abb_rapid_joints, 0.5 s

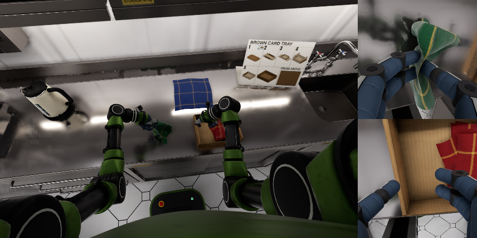R joints 10 -1 102 41 -98 88, 484 -216 113, 12 -1 -99, -5 -100 0, 44, tips 0 -31 145, 12 30 146, -12 30 146. L joints 1 11 77 61 -89 87, 530 80 84, 0 -37 -93, 1 -93 37, 0, tips 0 10 145, 12 -5 147, -12 -4 147. Torso joints 839. Base. Camera 99 -10 927, 48 -7 -88, -15 -99 0
T_ROB_R: MoveAbsJ [9.8,-0.5,101.8,40.9,-97.8,87.6], vmax, fine, tool0;
T_ROB_R: g_MoveTo 43.7;
T_ROB_R: Set_thumb [0.0,-30.8,145.4];
T_ROB_R: Set_index [11.5,30.0,146.5];
T_ROB_R: Set_middle [-11.5,30.1,146.4];
T_ROB_L: MoveAbsJ [0.8,10.8,76.6,61.5,-89.2,87.4], vmax, fine, tool0;
T_ROB_L: g_MoveTo 0.0;
T_ROB_L: Set_thumb [0.0,10.2,145.0];
T_ROB_L: Set_index [11.5,-5.0,147.1];
T_ROB_L: Set_middle [-11.5,-4.2,146.6];
Set_torso [839.5];
Set_base [0.0,0.0,0.0];

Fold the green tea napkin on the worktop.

T_ROB_R: g_MoveTo 43.4;
T_ROB_R: Set_thumb [0.0,-30.9,145.3];
T_ROB_R: Set_index [11.5,30.1,146.4];
T_ROB_R: Set_middle [-11.5,30.2,146.4];
T_ROB_L: MoveAbsJ [3.6,11.4,72.9,56.3,-89.4,83.2], vmax, fine, tool0;
T_ROB_L: Set_thumb [0.0,-19.4,126.8];
T_ROB_L: Set_index [11.5,19.7,132.4];
T_ROB_L: Set_middle [-11.5,18.7,133.6];
Set_base [-0.1,0.0,0.0];
